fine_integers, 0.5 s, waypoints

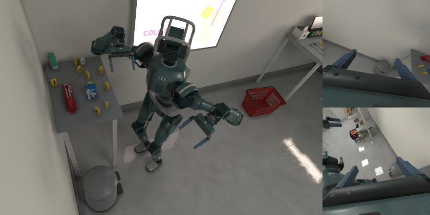R 319 -63 441, 26 76 -59, 91 -40 -10, 110. L 269 464 411, 84 -6 -54, -5 -100 3, 110. Base. Camera 826 733 1298, -48 -42 -77, -79 59 17
31877,-6282,44076,-20294,-12539,-9371,11000,26874,46394,41112,27196,-519,14746,11000,0,0,0

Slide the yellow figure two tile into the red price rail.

32948,-6944,41407,-20300,-12540,-9374,7000,26879,46418,41100,27196,-522,14747,11000,0,0,0
